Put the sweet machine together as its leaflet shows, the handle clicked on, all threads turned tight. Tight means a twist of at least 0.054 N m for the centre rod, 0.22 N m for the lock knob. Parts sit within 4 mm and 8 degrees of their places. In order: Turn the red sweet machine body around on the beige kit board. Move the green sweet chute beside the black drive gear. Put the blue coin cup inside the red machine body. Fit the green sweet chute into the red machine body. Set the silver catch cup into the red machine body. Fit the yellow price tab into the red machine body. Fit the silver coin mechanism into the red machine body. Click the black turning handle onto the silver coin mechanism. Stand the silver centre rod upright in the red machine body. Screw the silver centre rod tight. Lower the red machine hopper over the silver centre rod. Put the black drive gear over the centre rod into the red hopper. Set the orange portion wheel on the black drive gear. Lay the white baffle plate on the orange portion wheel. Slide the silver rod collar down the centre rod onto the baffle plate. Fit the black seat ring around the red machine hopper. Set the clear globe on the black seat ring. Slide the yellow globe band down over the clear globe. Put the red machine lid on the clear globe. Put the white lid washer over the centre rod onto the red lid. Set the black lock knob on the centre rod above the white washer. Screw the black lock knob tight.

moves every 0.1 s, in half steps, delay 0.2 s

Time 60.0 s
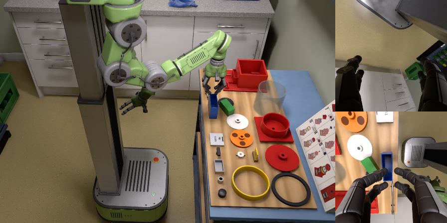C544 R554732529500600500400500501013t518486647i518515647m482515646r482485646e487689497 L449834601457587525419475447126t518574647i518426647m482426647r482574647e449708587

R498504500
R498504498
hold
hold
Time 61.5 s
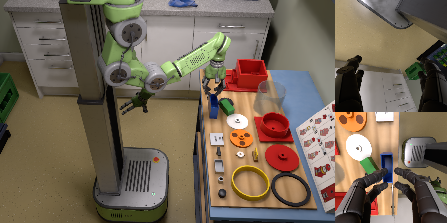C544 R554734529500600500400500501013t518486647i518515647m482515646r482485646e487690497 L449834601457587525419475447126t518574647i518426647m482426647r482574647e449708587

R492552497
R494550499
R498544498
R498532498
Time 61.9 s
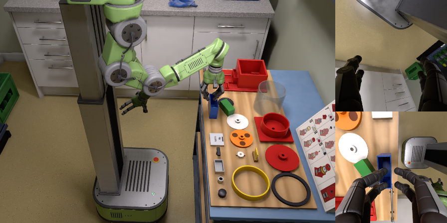C544 R553745528499600500400499501013t518486647i518515647m482515646r482485646e485695496 L449834601457587525419475447126t518574647i518426647m482426647r482574647e449708587

R500516498
hold
hold
Rt500503500i500497500m500498500r500502500
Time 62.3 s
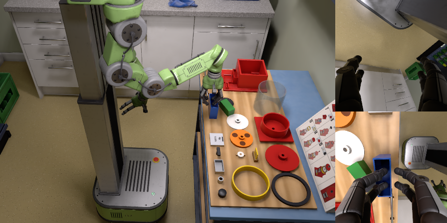C544 R553748528500600500400500501013t518486647i518515647m482515646r482485646e484696495 L449834601457587525419475447126t518574647i518426647m482426647r482574647e449708587

R498500500t500505500i500495500m500496500r500504500
Rt500505500
Rt500505500i500495500m500496500r500504500
Rt500505500i500495500m500496500r500504500
Rt500505500i500495500m500496500r500504500
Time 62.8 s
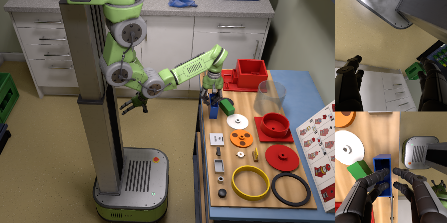C544 R553748528500600500400500501002t518491647i518510647m482511646r482489646e484696495 L449834601457587525419475447126t518574647i518426647m482426647r482574647e449708587

Rt500500499i500499500m500496501r500504501
Rt500500499i500500499m500495500r500504500
Rt500502499i500497499m500499500r500502500
R498494498t500511496i500486494m500488494r500511494
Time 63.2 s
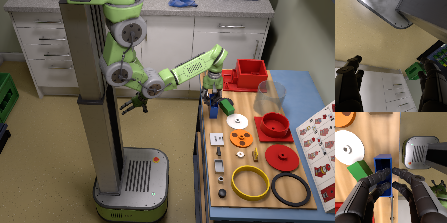C544 R553748528500600500400500501001t518492647i518509647m482508647r482492647e484696495 L449834601457587525419475447126t518574647i518426647m482426647r482574647e449708587

R498488500t500519491i500474487m500477487r500523487
R500478500t500524487i500467480m500469480r500530480
R500468500r500529481
R500454500
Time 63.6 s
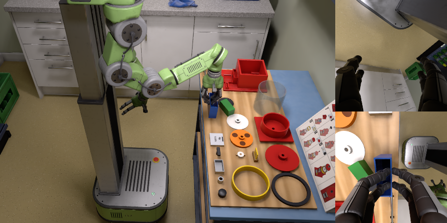C544 R553745528500600500400500501000t518494647i518507647m482507646r482493646e484695495 L449834601457587525419475447126t518574647i518426647m482426647r482574647e449708587

R498448498t500522487
R498464498r500528482
hold
hold
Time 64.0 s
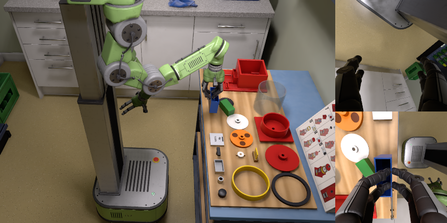C544 R553737528500600500400500501000t518494646i518507647m482506646r482494645e485692496 L449834601457587525419475447126t518574647i518426647m482426647r482574647e449708587

hold
R513472507
R527442514
R542418520502500498500
R552410524e552428526 Le498500500
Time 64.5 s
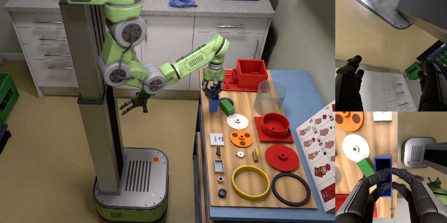C544 R555731530500600500400500501000t518494646i518507647m482506646r482494645e489688498 L449834601457587525419475447126t518574647i518426647m482426647r482574647e449708587

R561408529e561416529 Le496500500
R567416534500502498500e567416532 Le496500500
R582440539
R592464544
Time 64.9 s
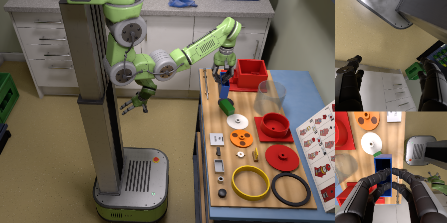C544 R566715535500600500400500501000t518494646i518507647m482506646r482494645e501672504 L449834601457587525419475447126t518574647i518426647m482426647r482574647e448708587

R599486548
R599496550502502498500
R586500541
R567498530
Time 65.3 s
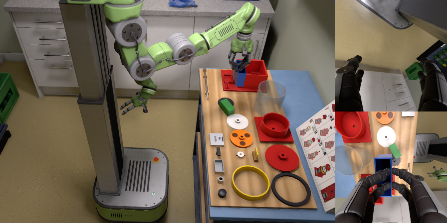C544 R586708545500600500400500502000t518494646i518507647m482506646r482494645e521662513 L449834601457587525419475447126t518574647i518426647m482426647r482574647e448708587

R533498515502500496500
R508500503
hold
hold
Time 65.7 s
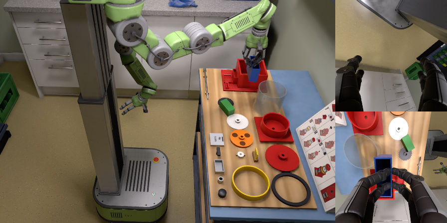C544 R598708551500600501400500502000t518494646i518507647m482506646r482494645e528658517 L449835601457587525419475447126t518574647i518426647m482426647r482574647e448708587

hold
hold
hold
R500500498
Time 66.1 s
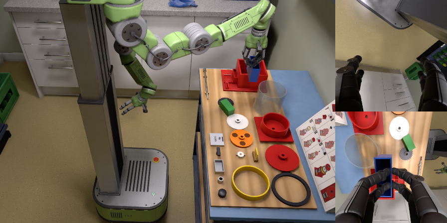C544 R597708550501600501400501502000t518494646i518507647m482506646r482494645e528658517 L449834601457587525419475447126t518574647i518426647m482426647r482574647e448708587

hold
hold
hold
B501503500
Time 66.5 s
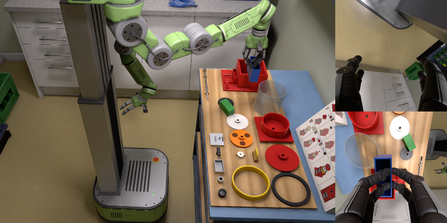C544 R598708550501600501400501502000t518494646i518507647m482506646r482494645e528658517 L449835601457587525419475447126t518574647i518426647m482426647r482574647e448708587

B506512500
B512525499
B518538499
B523547499
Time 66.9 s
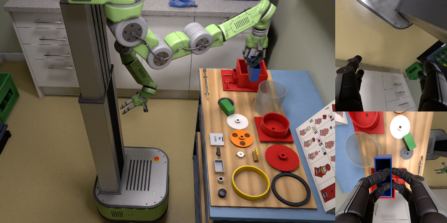C544 R600708555502600502400502503000t518494646i518507647m482506646r482494645e531658521 L452834607457587526419476447126t518574647i518426647m482426647r482574647e451708592

B525551500
B525551500
B522546499
B518537499
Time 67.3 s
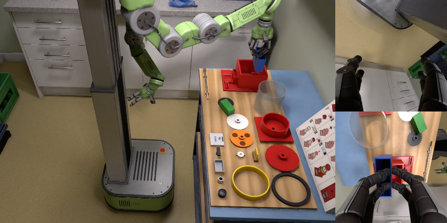C544 R611709576501600501400501502000t518494646i518507647m482506646r482494645e541658542 L463835627457587525419475447126t518574647i518426647m482426647r482574647e461708612

L493496493 B513525499
B506512500
hold
hold
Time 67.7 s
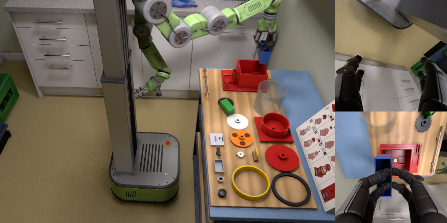C544 R618708587501600501400501503000t518494646i518507647m482506646r482494645e547659553 L469835639457587525419475448126t518574647i518426647m482426647r482574647e467708624

hold
hold
hold
hold
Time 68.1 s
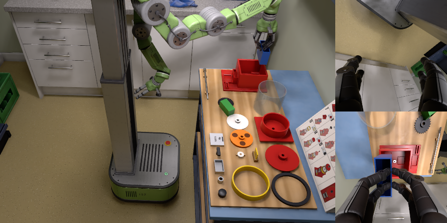C544 R616708585501600501400501503000t518494646i518507647m482506646r482494645e547658553 L468834637457587526419475448126t518574647i518426647m482426647r482574647e467708624

hold
hold
hold
hold
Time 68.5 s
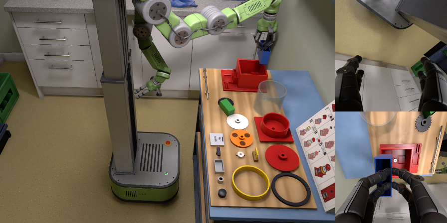C544 R617708587501600501400501503000t518494646i518507647m482506646r482494645e547658553 L468835638457587525419475448126t518574647i518426647m482426647r482574647e467708624

R500514498
R502532502
R500542500
R500538500
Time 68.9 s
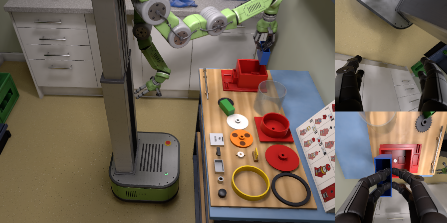C544 R617713587501600501400501503000t518494646i518507647m482506646r482494645e547660553 L468834638457587525419475448126t518574647i518426647m482426647r482574647e467708624

R498528498
R498514498
R496508498
R496506498
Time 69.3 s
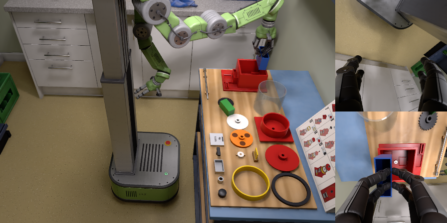C544 R617718587501600501400501503000t518494646i518507647m482506646r482494645e547663553 L468835638457587525419475448126t518574647i518426647m482426647r482574647e467708624

R498504498
R500504498
hold
R498500498
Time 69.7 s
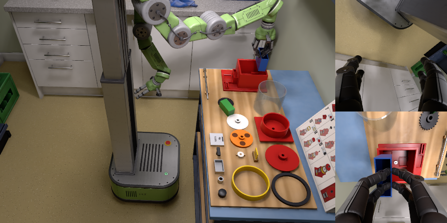C544 R617720587501600501400501503000t518494646i518507647m482506646r482494645e547664553 L468835638457587525419475448126t518574647i518426647m482426647r482574647e467708624

hold
R496500498
hold
hold
hold
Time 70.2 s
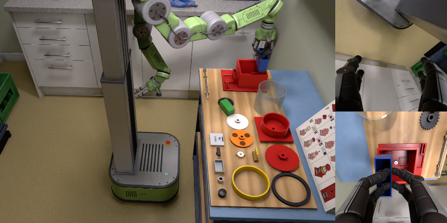C544 R617720587501600501400501503000t518494646i518507647m482506646r482494645e547664553 L468835638457587525419475448126t518574647i518426647m482426647r482574647e467708624

hold
hold
R498496498
hold
R498496498
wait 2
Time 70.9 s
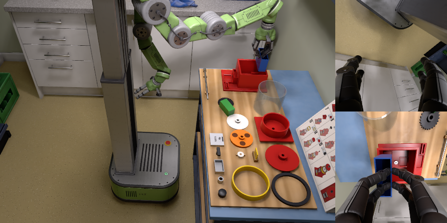C544 R617720587501600501400501503000t518494646i518507647m482506646r482494645e547664553 L468835638457587525419475448126t518574647i518426647m482426647r482574647e467708624

R498510498
R498526500502498500500
R498544500
R498558498
R498568498
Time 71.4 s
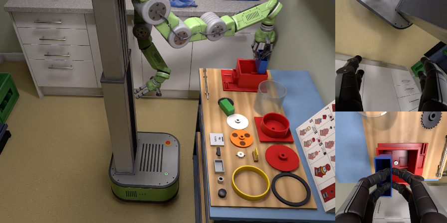C544 R617727587501600502400501502000t518494646i518507647m482506646r482494645e547666553 L468835638457587525419475448126t518574647i518426647m482426647r482574647e467708624

R498570498
R498558498
R498540498
R498526498
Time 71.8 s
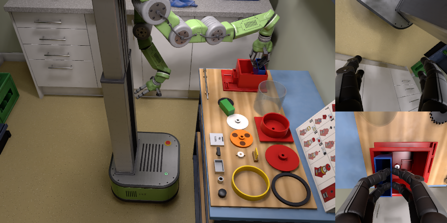C544 R617739587501600501400500502000t518494646i518507647m482506646r482494645e547670553 L468835638457587525419475448126t518574647i518426647m482426647r482574647e467708624

R496522498
R498512498
hold
hold
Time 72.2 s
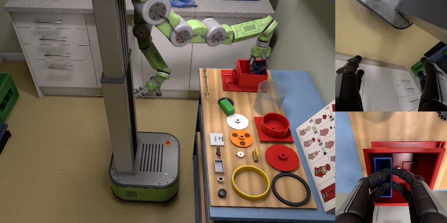C544 R618744587501600502400501502000t518494646i518507647m482506646r482494645e548672553 L468835638457587525419475448126t518574647i518426647m482426647r482574647e467708624

hold
Rt500511494i500483491m500484492r500515492
Rt500501500i500499500m500499500r500501500
Rt500499500i500501500m500501500r500499500
Rt500499500i500501500m500501500r500499500
Rt500498499i500501499m500501499r500499499
Rt500498499i500502499m500502499r500498499
Rt500492500i500506500m500507500r500493500
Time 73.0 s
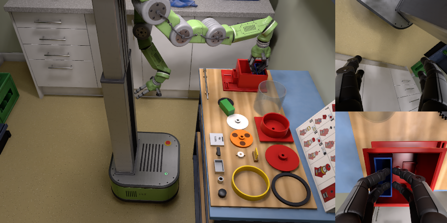C544 R618744587501600502400501502002t518492647i518509647m482509647r482491646e548672553 L468835638457587525419475448126t518574647i518426647m482426647r482574647e467708624

Rt500494500i500506500r500493500
Ri500504500m500504500r500495501
Rm500501500r500499501
Rr500499501
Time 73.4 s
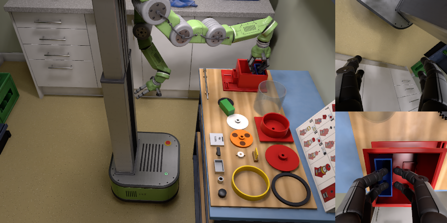C544 R618744587501600502400501502013t518485646i518515647m482515646r482486646e547672553 L468835638457587525419475448126t518574647i518426647m482426647r482574647e467708624

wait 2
R496480498
R493460495
R485450485498498498500
R473452470494494497500t500497500i500503500m500503500r500497500
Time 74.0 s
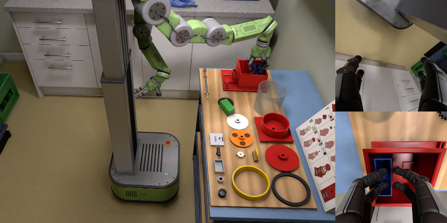C544 R617742587501600502400501502014t518485646i518515646m482515646r482485646e547672552 L468835638457587525419475448126t518574647i518426647m482426647r482574647e467708624

R456456454487488493500t500491500i500509500m500509500r500491500
R440462437481482492500t500486500i500514500m500514500r500486500
R429472426479480492500t500486500i500515500m500515500r500485500
R429480422479480492500i500510500
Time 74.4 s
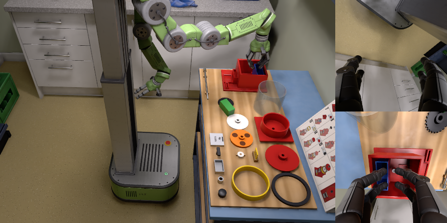C544 R611732579506600496400506495024t518480646i518520646m482519646r482481646e536678548 L468835638457587525419475448126t518574647i518426647m482426647r482574647e467708624

R429488422477480494500
R429496422475480494500
R429506422475480494500
R429516424476480496500e418546463
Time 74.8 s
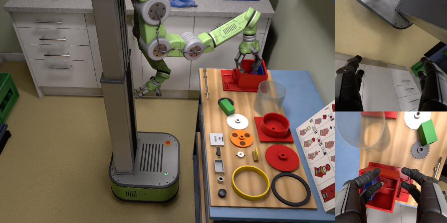C544 R597728563514597483403511480047t518468646i518531647m482532646r482468647e519686540 L468834638457587525419475448126t518574647i518426647m482426647r482574647e467708624

R431526426476482496500
R433538428476482496500
R437550431474482496500
R444556437476484498500
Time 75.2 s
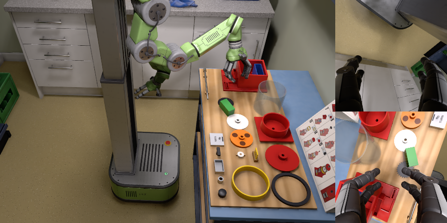C544 R583732547522593469407511465047t518468646i518532647m482532646r482468647e501696531 L468834638457587525419475448126t518574647i518426647m482426647r482574647e466709624

R457552450482488500500
R473542464490494499500
R488528481
R497518492
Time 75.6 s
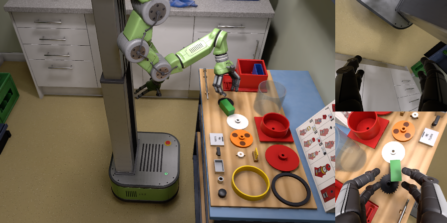C544 R573742535527587459412506454048t518468646i518532647m482532646r482468647e488701525 L468834638457587525419475448126t518574647i518426647m482426647r482574647e466709624

R502512498
R502508498
R500506498
hold
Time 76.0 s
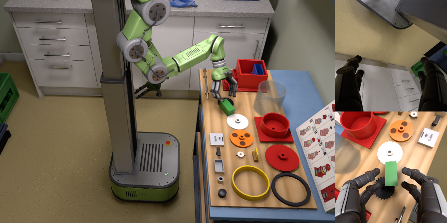C544 R572746533528586458412506454048t518468646i518532647m482532646r482468647e487701524 L468834638457587525419475448126t518574647i518426647m482426647r482574647e466709624

R500502500
R500502500
hold
R500502498
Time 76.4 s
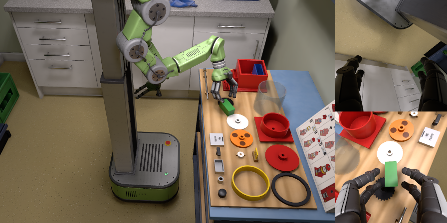C544 R572747533528586458412506454048t518468646i518532647m482532646r482468647e487702524 L468834638457587525419475448126t518574647i518426647m482426647r482574647e466709624

hold
hold
hold
hold
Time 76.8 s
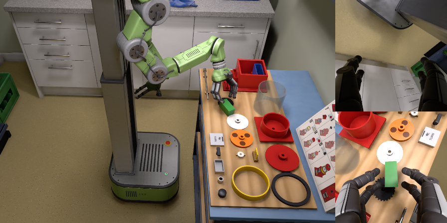C544 R572747533528586458412506454048t518468646i518532647m482532646r482468647e487702524 L468834638457587525419475448126t518574647i518426647m482426647r482574647e466709624

hold
R500500502
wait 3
R504518496
R507534491502498502500
R509542491
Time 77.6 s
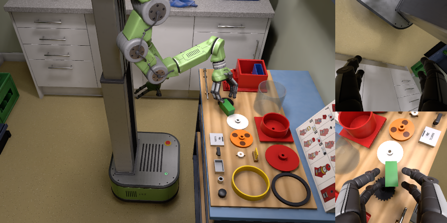C544 R572747533528586458412506454048t518468646i518532647m482532646r482468647e487702524 L468834638457587525419475448126t518574647i518426647m482426647r482574647e466709624

R507542491
R505534491
R503524494
R500512496
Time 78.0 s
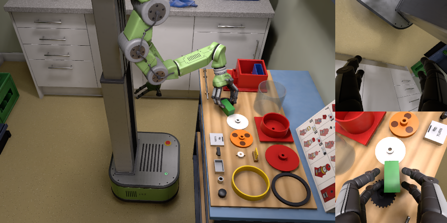C544 R574756531527587459412505453048t518468646i518532647m482532646r482468647e488704524 L468834638457587525419475448126t518574647i518426647m482426647r482574647e466709624

hold
hold
Rt500502500i500497500m500498500r500503500
R500500500t500508500i500492500m500492500r500508500
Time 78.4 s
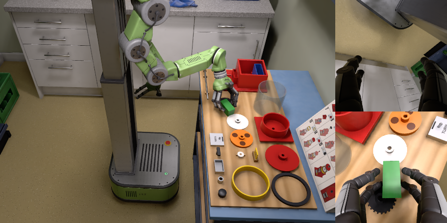C544 R574759530527587459412505453048t518468646i518532647m482532646r482468647e487704524 L468834638457587525419475448126t518574647i518426647m482426647r482574647e466709624

Rt500512500i500488500m500488500r500512500
Rt500512500i500488500m500489500r500512500
Rt500509500m500489500r500512500
Rt500503498i500494498m500495498r500504498
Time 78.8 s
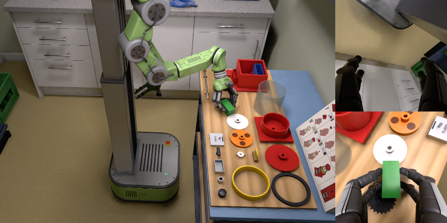C544 R575759530527587459412505453032t518476647i518525647m482525647r482476647e487704524 L468834638457587525419475448126t518574647i518426647m482426647r482574647e466709624

Rt500508496i500486494m500487495r500512495
Rt500513494i500478491m500480492r500519492
Rt500514495
Ri500480493r500520493
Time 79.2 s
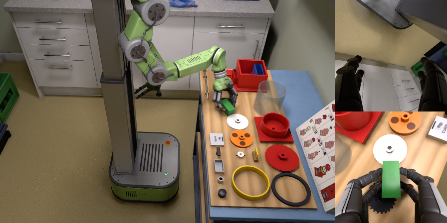C544 R574759530527587459412505453031t518477646i518523646m482523646r482477647e487704524 L468834638457587525419475448126t518574647i518426647m482426647r482574647e466709624

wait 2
R500490500
R500478500
R500462500
R502450498502502500500
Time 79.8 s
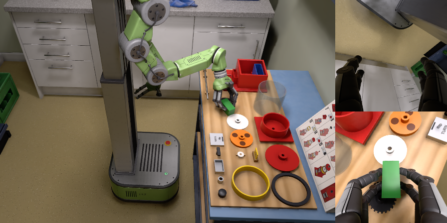C544 R575756531527587459412506453030t518477646i518523646m482523646r482477646e487703524 L468834638457587525419475448126t518574647i518426647m482426647r482574647e466709624

R512454499512504497500
R518468498524508494500
R518482496537512491500
R518488494547516490500
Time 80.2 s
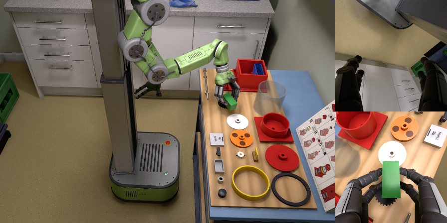C544 R577748531528590466411511456030t518477646i518523646m482523646r482477646e488702524 L468834638457587525419475448126t518574647i518426647m482426647r482574647e466709624

R518492494553518491500
R518492496554518493500
R518494496554518495500
R518496496554518499500
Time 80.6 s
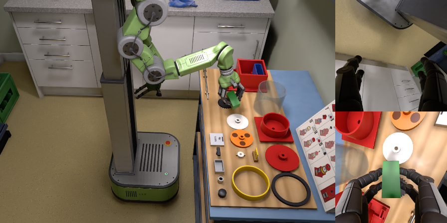C544 R581746531532595501407531479030t518477646i518523646m482523646r482477646e486701524 L468834638457587525419475448126t518574647i518426647m482426647r482574647e466709624

R518498494556518503500
R520496496557518505500
R520498496555516507500
R520498496553516509500
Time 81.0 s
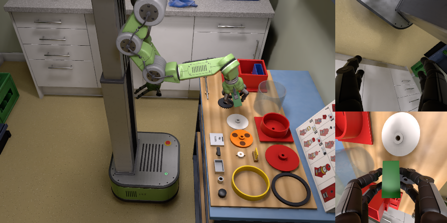C544 R585746531532590531406533502030t518477646i518523646m482523646r482477646e490701523 L468834638457587525419475448126t518574647i518426647m482426647r482574647e466709624

R518500496555514513500
R518500496556512517500
R520500496554510519500
R520502498550510520500
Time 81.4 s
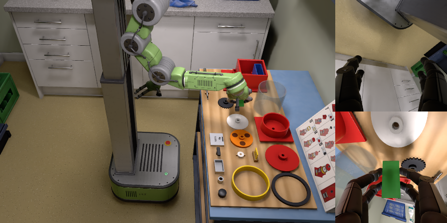C544 R589745531528574561404518522030t518477646i518523646m482523646r482477646e499700519 L468834638457587525419475448126t518574647i518426647m482426647r482574647e466709624

R522506500535506513500
R522510500519502506500
R514512501
R504512502
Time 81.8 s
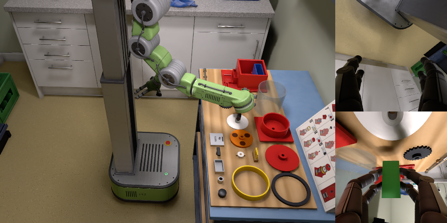C544 R594747531524558578404501529030t518477646i518523646m482523646r482477646e509698513 L468834638457587525419475448126t518574647i518426647m482426647r482574647e466709624

R498510502500502500500
R498506502
R498504500
R498504500
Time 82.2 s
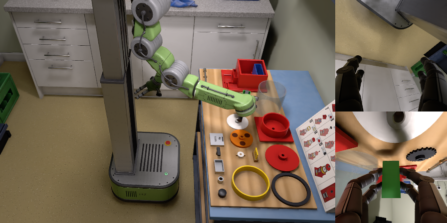C544 R594749531525558578405501530030t518477646i518523646m482523646r482477646e509699513 L468834638457587525419475448126t518574647i518426647m482426647r482574647e466709624

hold
R498502500
hold
hold
